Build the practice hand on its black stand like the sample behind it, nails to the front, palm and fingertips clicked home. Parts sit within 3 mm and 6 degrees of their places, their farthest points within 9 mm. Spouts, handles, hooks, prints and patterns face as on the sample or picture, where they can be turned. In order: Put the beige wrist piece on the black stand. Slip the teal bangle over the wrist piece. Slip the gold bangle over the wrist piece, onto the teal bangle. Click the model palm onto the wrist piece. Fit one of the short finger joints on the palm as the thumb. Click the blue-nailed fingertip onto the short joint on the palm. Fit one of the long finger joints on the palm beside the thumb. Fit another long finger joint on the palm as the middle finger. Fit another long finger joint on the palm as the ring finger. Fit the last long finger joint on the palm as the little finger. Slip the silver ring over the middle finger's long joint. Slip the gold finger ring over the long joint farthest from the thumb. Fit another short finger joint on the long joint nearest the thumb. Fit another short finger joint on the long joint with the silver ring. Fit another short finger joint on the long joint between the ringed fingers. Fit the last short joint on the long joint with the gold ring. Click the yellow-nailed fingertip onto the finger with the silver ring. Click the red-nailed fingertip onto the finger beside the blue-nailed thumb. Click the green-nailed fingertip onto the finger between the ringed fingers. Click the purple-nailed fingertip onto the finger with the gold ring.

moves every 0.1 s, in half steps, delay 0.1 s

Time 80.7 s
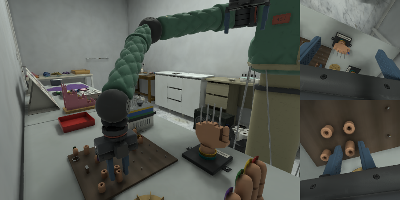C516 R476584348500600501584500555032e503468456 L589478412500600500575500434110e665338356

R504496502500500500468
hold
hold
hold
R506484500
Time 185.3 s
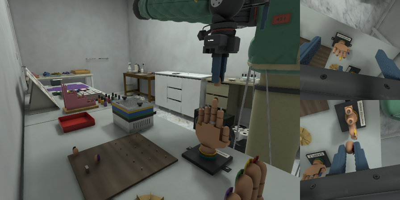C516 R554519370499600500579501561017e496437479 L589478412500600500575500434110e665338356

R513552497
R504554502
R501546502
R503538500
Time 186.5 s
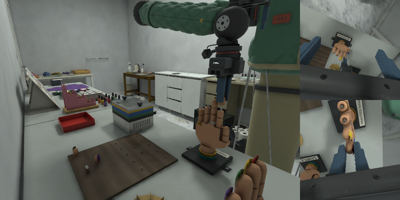C516 R556534369500600500579500561017e496445474 L589478412500600500575500434110e665338356

hold
R503496500
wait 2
R503508500
R504520499e501510492
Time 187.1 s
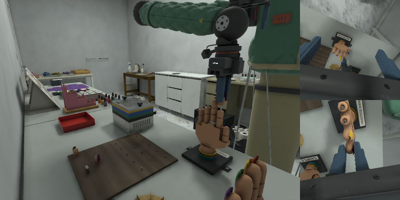C516 R556534369499600500579500561017e496445474 L589478412500600500575500434110e665338356

R504524499
R504520499499498498500
R503520500
R503522500500500500500
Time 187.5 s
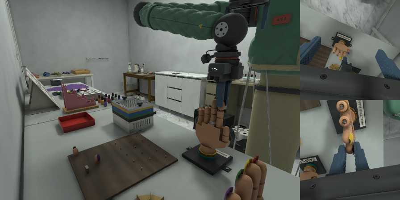C516 R556538369500600500579500562017e497446473 L589478412500600500575500434110e665339356

R503518500
hold
hold
R503504500
R503496500
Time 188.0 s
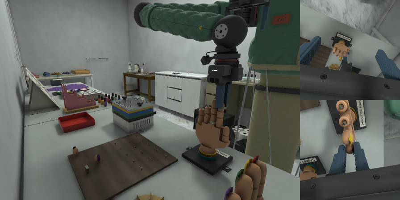C516 R556539369500600500579500562017e497447473 L589478412500600500575500434110e665339356

R503494500
hold
hold
hold
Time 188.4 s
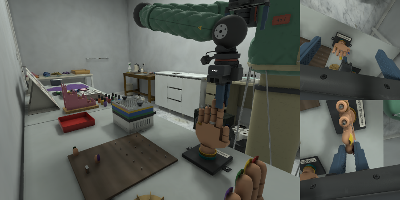C516 R556539369501600500579499562017e497447473 L589478412500600500575500434110e665339356

hold
hold
R503496500
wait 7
R503496500500500500515
hold
hold
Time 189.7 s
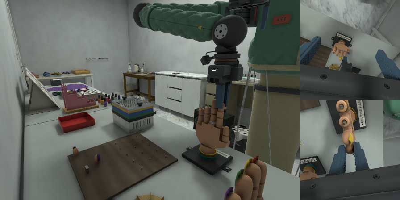C516 R556539369501600500579500562017e497447474 L589478412500600500575500434110e665339356

hold
hold
R503482500
R503456500
R491428502500498500500
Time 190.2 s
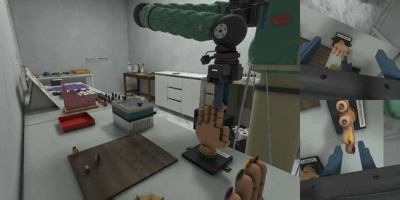C516 R556538369500600500579500562032e497447474 L589478412500600500575500434110e665339356

R474412504500494500500e497460524
R444434505500486500500
R414478507500478500500
R397518512500472500500
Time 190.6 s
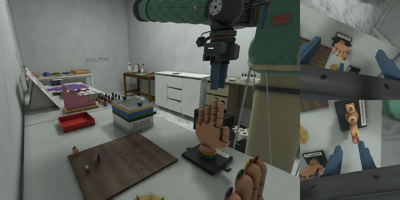C516 R550523369500600500575500566032e496439479 L589478412500600500575500434110e665339356

R394536511500470500500e496518535
R393544510501466502500
R397542509500464503500
R398544510498462501500
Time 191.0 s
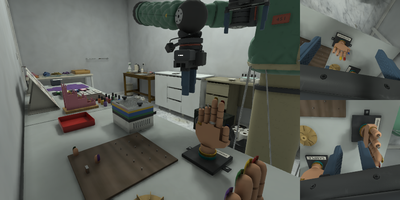C516 R527529371501600500559499581032e494442489 L588478412500600500575500434110e665338356

R401540511498460501500e499522514
R397540512500458503500e500518506
R396540510500458503500e500522500 Le491520487
R396540510500458500500e501526492
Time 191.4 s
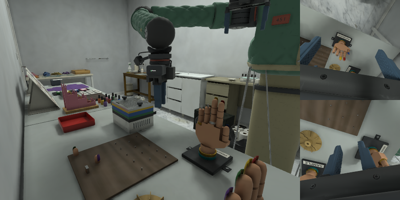C516 R505539374501600500534500594032e494446494 L589478412500600500575500434110e666339356

R397542509500456500500
R397542509498456501500
R397544512498456501500
R398540510498458501500e503530476
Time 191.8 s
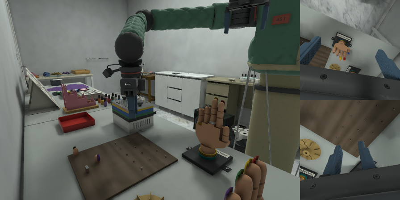C516 R483548376501600500503500600032e494450495 L589478412500600500575500434110e665339356

R397540509500458503500e504530465
R397540509500460503500e505534456
R398542510498462501500e505544451
R396540510498464501500e510544450
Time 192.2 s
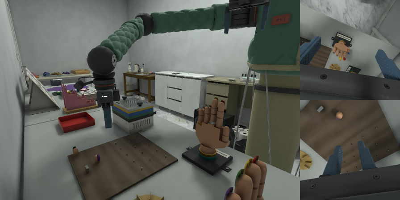C516 R460558378501600500473500596032e495455491 L589478412500600500575500434110e666339356

R398540510500466503500e511548436
R403542509500470503500
R410546508498474501500
R434546506498480501500
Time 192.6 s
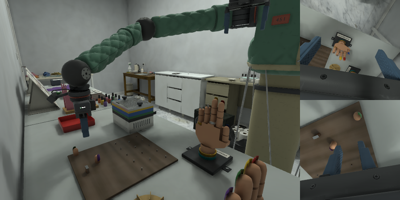C516 R438568380501600500450500587032e496463482 L589478412500600500575500434110e666339356

R469544503
R493532501501496502500
R501512502
hold
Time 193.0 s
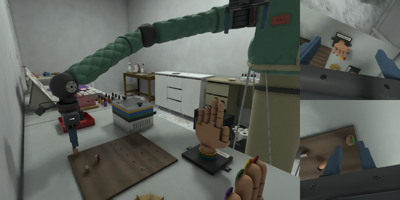C516 R428577381501600500443501582032e499471475 L589478412500600500575500434110e666339356

hold
R504498499 Le475506492
R504516499500500503500
R506532498
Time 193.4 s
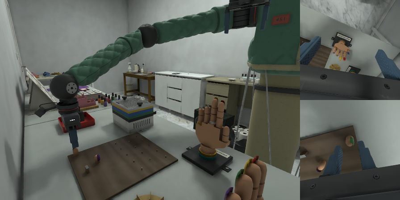C516 R428578381501600500442500582032e499471474 L589478412500600500575500434110e665338356

R506540500
R504528499
R503512500
hold
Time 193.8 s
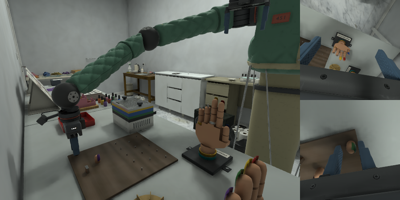C516 R428585380500600500442500582032e501476471 L589478412500600500575500434110e665337356

hold
hold
R504496502
R504496502500500500468
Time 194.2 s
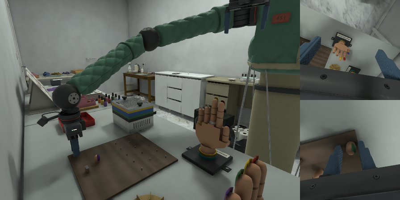C516 R428586380500600500442500582032e501476471 L589478412500600500575500434110e665337356

hold
hold
hold
hold
